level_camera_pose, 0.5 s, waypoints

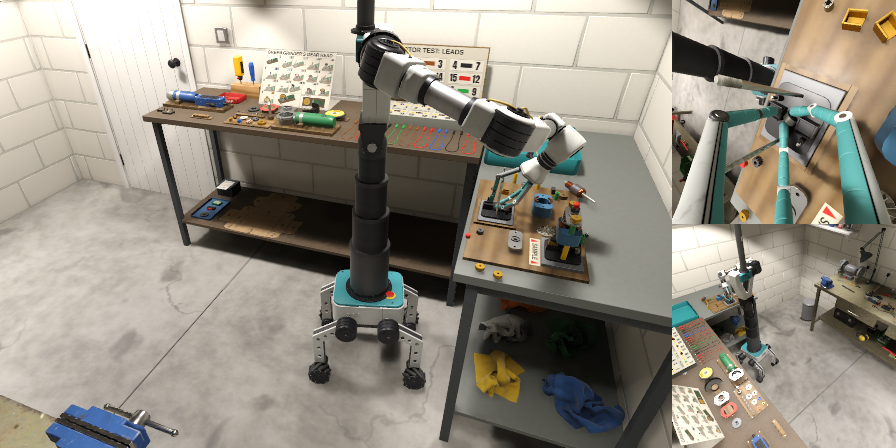R 521 762 1281, -47 84 28, 72 55 -43, 21, tips 0 -18 199, 15 8 198, -14 7 199. Base. Camera 1658, -1 54 84, 100 2 0
R630690570453584528572555457021t500500500i500500500m500500500 B500500500

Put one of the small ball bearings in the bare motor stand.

R630690570453584528572555457015t500507501i497498501m502499501
